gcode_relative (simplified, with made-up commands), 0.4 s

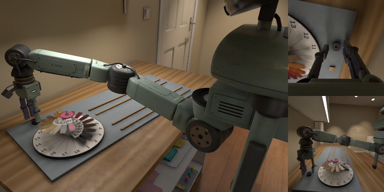R 868 174 46, 0 -1 -100, 100 -2 0, 43. Base. Camera 120 564 518, 46 -76 -45, -85 -53 3

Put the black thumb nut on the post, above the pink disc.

G91 G1 X-0.2 Y0.2 Z-15.3 A0.0 B0.0 C0.3 S42.6
